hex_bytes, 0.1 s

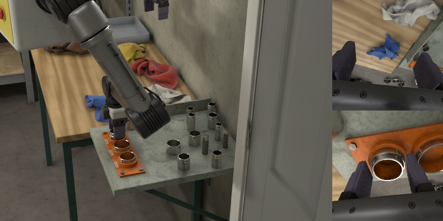R -161 1008 1618, 0 100 0, 33 0 -94, 55. L -33 728 2023, 0 100 0, 51 0 -86, 94. Camera 1057, 0 50 87, 100 -1 0

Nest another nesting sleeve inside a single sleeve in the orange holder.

80F8097E7800800800598800800800800800800000
